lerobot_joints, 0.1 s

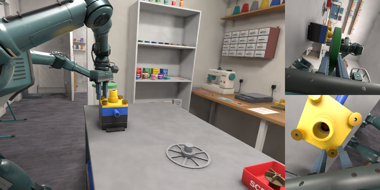R joints 120 -1 -118 86 -55 68 127, 424 59 125, 0 0 -100, -82 -58 0, 31. L joints 85 49 -119 45 16 105 155, 504 303 141, -15 -99 1, 1 0 100, 16. Torso joints 365. Base. Camera 203 -714 323, 48 85 -22, 88 -48 6
{"right_j1.pos": 120.1, "right_j2.pos": -1.4, "right_j3.pos": -118.2, "right_j4.pos": 85.7, "right_j5.pos": -55.0, "right_j6.pos": 67.8, "right_j7.pos": 126.9, "right_grip.pos": 28, "left_j1.pos": 84.8, "left_j2.pos": 48.8, "left_j3.pos": -119.4, "left_j4.pos": 44.7, "left_j5.pos": 15.6, "left_j6.pos": 105.3, "left_j7.pos": 154.6, "left_grip.pos": 14, "t1.pos": 365.4, "forward.pos": 0.0, "left.pos": 0.0, "turn_left.pos": 0.0}

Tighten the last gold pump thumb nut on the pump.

{"right_j1.pos": 120.1, "right_j2.pos": -1.4, "right_j3.pos": -118.3, "right_j4.pos": 85.7, "right_j5.pos": -54.9, "right_j6.pos": 67.8, "right_j7.pos": 127.2, "right_grip.pos": 32, "left_j1.pos": 84.8, "left_j2.pos": 48.8, "left_j3.pos": -119.4, "left_j4.pos": 44.7, "left_j5.pos": 15.6, "left_j6.pos": 105.3, "left_j7.pos": 154.6, "left_grip.pos": 12, "t1.pos": 365.4, "forward.pos": -0.1, "left.pos": -0.1, "turn_left.pos": 0.0}
